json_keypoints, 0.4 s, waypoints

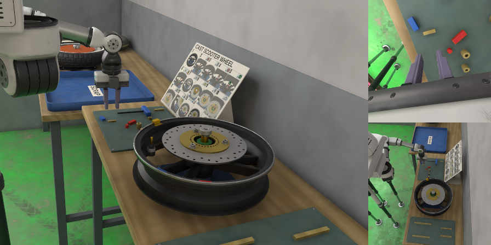R 494 357 80, 0 -1 -100, 100 -2 0, 27. Base. Camera 249 -801 541, 38 83 -40, 92 -38 8
{"arm": {"points": [493.9, 357.7, 199.6, 470.8, 357.5, 79.6, 517.5, 356.7, 79.7]}, "base": [0.0, 0.0, 0.000]}

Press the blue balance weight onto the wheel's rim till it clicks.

{"arm": {"points": [474.2, 414.2, 171.5, 451.0, 408.5, 51.6, 496.3, 420.1, 51.4]}}
